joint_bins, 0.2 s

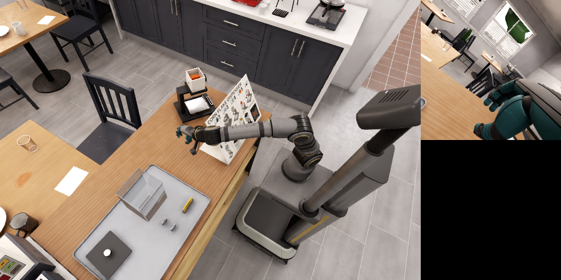R joints -54 22 -20 81 -42 45 73, 556 270 1147, 29 1 -96, 94 -19 29, 30, tips 13 17 104, 20 60 105, 5 60 105. Torso joints 576. Base. Camera 143 714 1991, 30 -49 -82, -84 -54 2

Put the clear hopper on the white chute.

117 145 133 109 125 141 133 96 128 128 128 128 128 128 128 128 128 128 128 128 128
